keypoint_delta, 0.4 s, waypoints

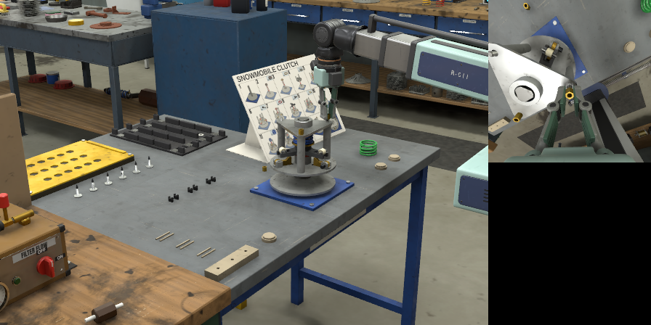R 226 573 1843, 0 100 1, 93 0 36, 12. Base. Camera 795, -1 36 93, 100 2 0

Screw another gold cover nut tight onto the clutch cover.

R500506500511500504489500495 B500501500
